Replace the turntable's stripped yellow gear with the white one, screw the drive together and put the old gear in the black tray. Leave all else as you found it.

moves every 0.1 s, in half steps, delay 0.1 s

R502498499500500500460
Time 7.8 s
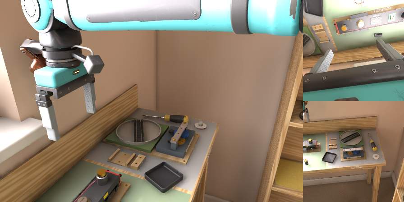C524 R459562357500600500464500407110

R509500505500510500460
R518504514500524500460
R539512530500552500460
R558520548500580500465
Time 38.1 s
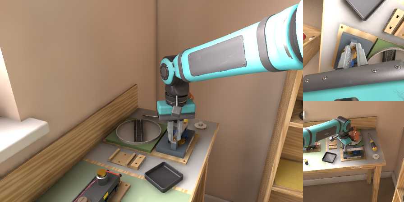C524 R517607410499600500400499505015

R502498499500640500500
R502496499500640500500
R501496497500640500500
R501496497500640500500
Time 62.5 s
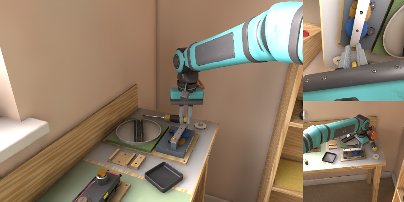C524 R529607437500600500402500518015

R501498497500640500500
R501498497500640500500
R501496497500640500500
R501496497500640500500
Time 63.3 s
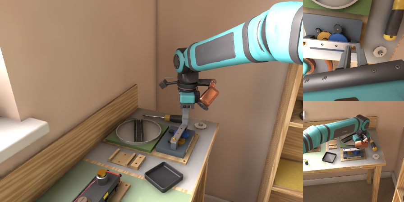C524 R529607437500600500527500596015

R501496497500630500500
R501496497500614500500
R501498497500582500500
R501498497500546500500
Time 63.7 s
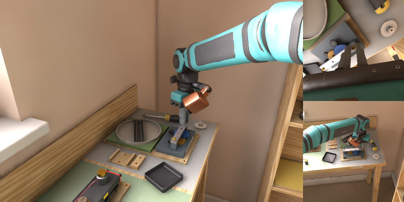C524 R529607437500600500582500557015

hold
hold
hold
hold
R502488499
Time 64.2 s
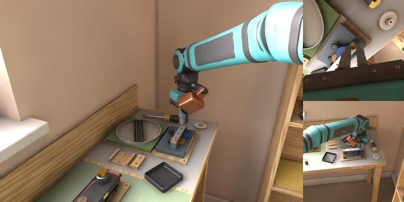C524 R529607437500600500586500551015

R501480502501498502537
R499468516507490506500
R496466533514480511500
R493470561525464519500
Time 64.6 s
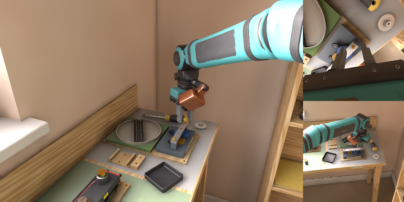C524 R528603439497600503584500555052

R490480582533450527500
R488490596536442534500
R487498599536438538500
R486514591533438542500
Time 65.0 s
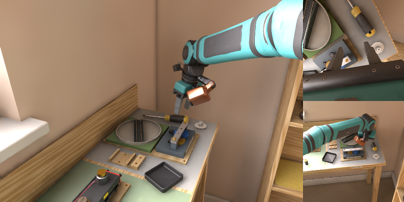C524 R526601454476596517562502578052

R486528578529442542500
R490540558522452536500
R492544539516464528500
R495538522510478517500
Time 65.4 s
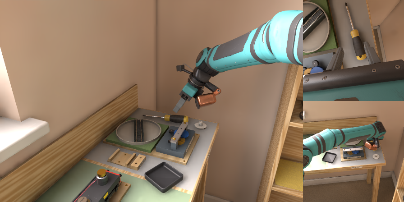C524 R524607466451585518536501593052

R498528510
R500514500
hold
hold
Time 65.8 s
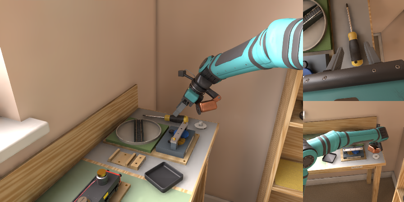C524 R524611467447583518531499595052

hold
R501502497
R501508497
R502518499
R502526499
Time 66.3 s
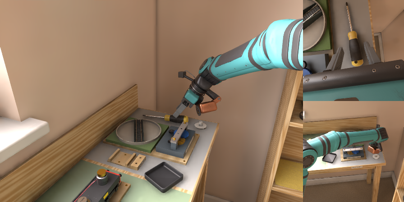C524 R524613467447583518532500595052

R502530499
R502528499
R501524497
R501520497
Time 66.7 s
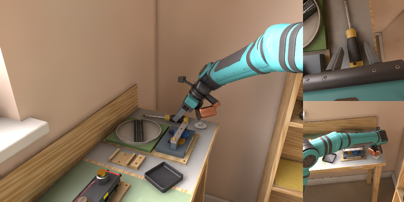C524 R524619467447583518532500595052

R501514497
R499508498
hold
hold
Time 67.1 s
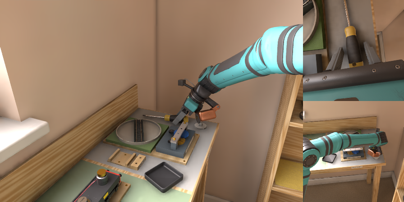C524 R524621467447583518531500595052

R502498499498500501460
R502496499498500501460
R502496499500500500460
R501496497500500500490
